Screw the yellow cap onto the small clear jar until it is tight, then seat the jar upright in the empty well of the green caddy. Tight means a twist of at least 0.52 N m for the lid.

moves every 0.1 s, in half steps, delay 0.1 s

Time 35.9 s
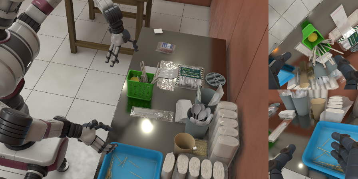C546 R489784448587547514516500401081t500450645i523549647m500549646r477548646e417696393 L503751553531595497580476555099t500559645i523398629m500442646r477400631e436676615

Lr500498498
hold
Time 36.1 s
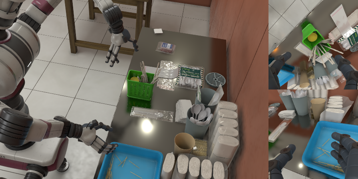C546 R489784448587547514516500401081t500450645i523549647m500549646r477548646e417696394 L503751553531595497580476555099t500559645i523398629m500442646r477398629e436676615

hold
hold
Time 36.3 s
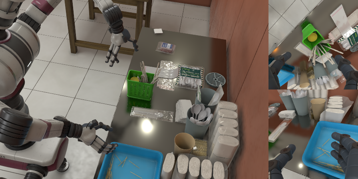C546 R489784448587547514516500401081t500450645i523549647m500549646r477548646e417696394 L503751553531595497580476555099t500559645i523398629m500442646r477397629e436676615

hold
hold
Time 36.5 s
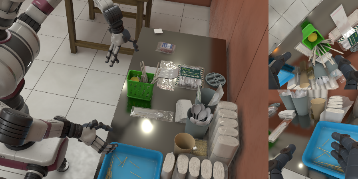C546 R489784448587547514516500401081t500450645i523549647m500549646r477548646e417696394 L503751553531595497580476555099t500559645i523398629m500442646r477397629e436676615

hold
hold
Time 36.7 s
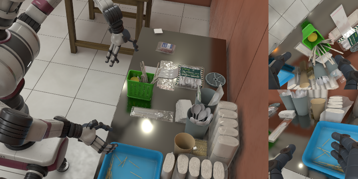C546 R489784448587547514516500401081t500450645i523549647m500549646r477548646e417696394 L503751553530595497580476555099t500559645i523398629m500442646r477397629e436676615

hold
hold
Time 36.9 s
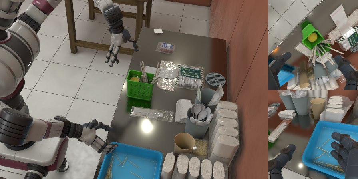C546 R489784448587547514516500401081t500450645i523549647m500549646r477548646e417696394 L503751553530595497580476555099t500559645i523398629m500442646r477397629e436676615

hold
hold
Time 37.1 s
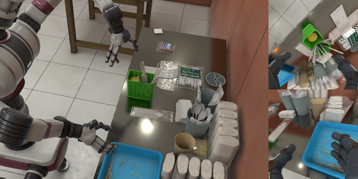C546 R489784448587547514516500401081t500450645i523549647m500549646r477548646e417696394 L503751553530595497580476555099t500559645i523398629m500442646r477397629e436676615

done
